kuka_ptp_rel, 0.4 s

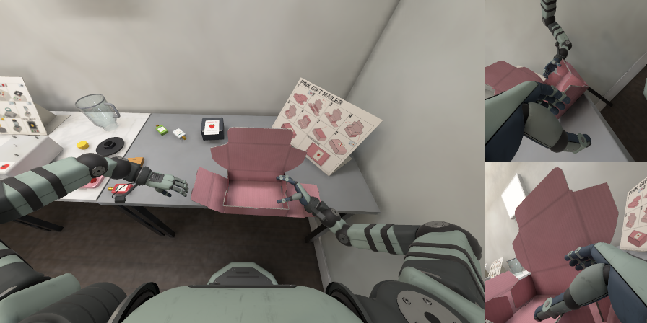R joints 58 60 56 100 -59 -21 -45, 429 -144 886, 8 99 -13, 94 -3 35, 79, tips 13 -7 104, 18 85 105, 3 85 105, -10 86 103. L joints 112 70 48 103 34 -46 -135, 402 247 901, -1 -27 -96, 3 96 -27, 54, tips 13 -6 104, 18 -73 106, 3 -73 105, -11 -73 102. Torso joints 727. Base. Head 0 52. Camera 127 2 1453, 61 0 -79, 0 -100 0

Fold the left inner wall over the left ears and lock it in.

R: PTP_REL {A1 0.95, A2 1.11, A3 -0.54, A4 2.39, A5 1.45, A6 1.71, A7 -0.05}
R: GRIP(80.5)
R: SET_thumb({thumb_x 1.1, thumb_y -0.4, thumb_z 0.0})
L: PTP_REL {A1 -2.09, A2 -4.98, A3 0.45, A4 -6.05, A5 -2.62, A6 -3.30, A7 0.54}
L: GRIP(54.0)
